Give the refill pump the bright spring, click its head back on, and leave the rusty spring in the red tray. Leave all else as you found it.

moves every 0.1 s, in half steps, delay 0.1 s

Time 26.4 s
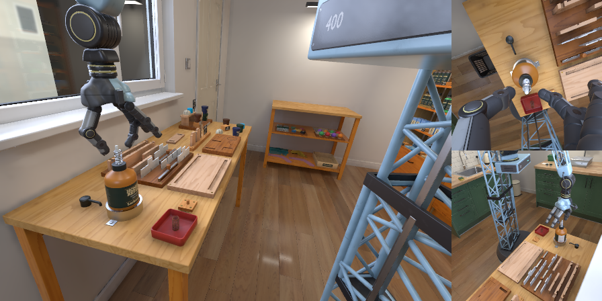C522 R427552385502600504559495580046t500465676i530619661m500534678r470618663e475381369

R438518509r500505496
R421554510i500501499
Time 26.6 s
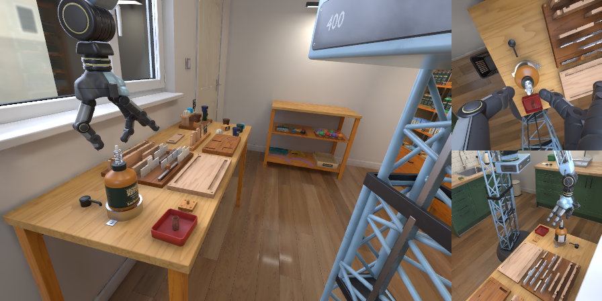C522 R420552385503600504559495580048t500464676i530625657m500535678r470623658e474383369

R418574511
R424586509i500502498
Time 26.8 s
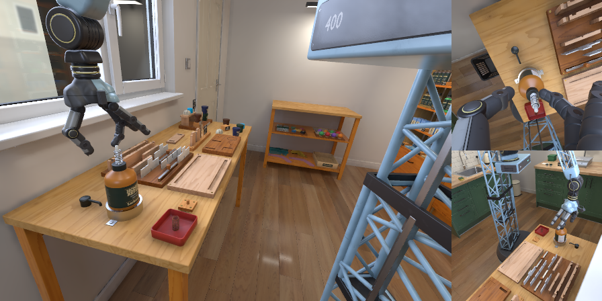C522 R412559386503600503559495580048t500464676i530622660m500535678r470625657e468392370

R431592509i500504496e452604510
R438598509e455608508
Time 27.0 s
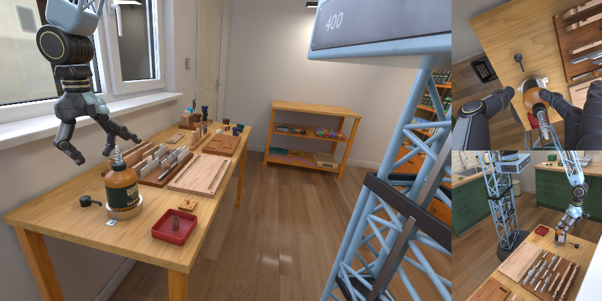C522 R406566387504600503559495580048t500464676i530622660m500535678r470625657e465397370

R444602508e458610503
R455604505e463608499
